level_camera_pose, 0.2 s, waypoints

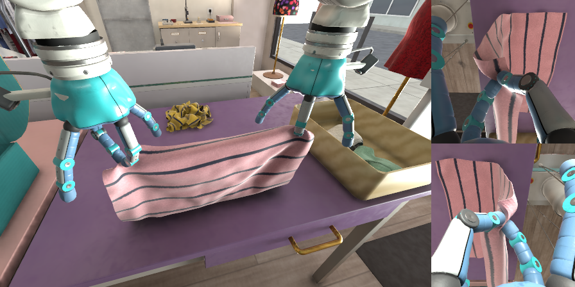R 153 188 283, 0 100 -1, -49 -1 -87, 0, tips 0 -6 120, 75 0 122, 0 6 120, -75 0 122. L -142 188 207, 0 100 1, -87 -1 49, 0, tips 0 0 122, 75 0 122, 0 -12 121, -75 0 122. Base. Head -15 38. Camera 1195, 0 62 79, 100 0 0
R538547321500600499451499413000t500500500i500500500m500500500r500500500 L464547302500600501413499549000t500500500i500500500m500500500r500500500 B500500500 E500500

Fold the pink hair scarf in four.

R539552316500600499451499413000t500518487i501500500m500475479r499500499 L466551297500600501413499550000t500479483m500530477
